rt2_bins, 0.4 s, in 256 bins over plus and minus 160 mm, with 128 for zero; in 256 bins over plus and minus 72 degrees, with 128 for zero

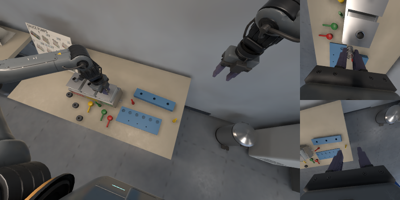R 570 -180 459, 1 0 -100, -2 -100 0, 46. L 422 381 221, 0 0 -100, 100 0 0, 22. Base. Head 19 69. Camera 213 18 868, 34 12 -93, 32 -95 0

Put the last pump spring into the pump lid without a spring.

0 128 128 128 128 128 128 132 149 160 130 128 128 128 223 128 128 128 128 128
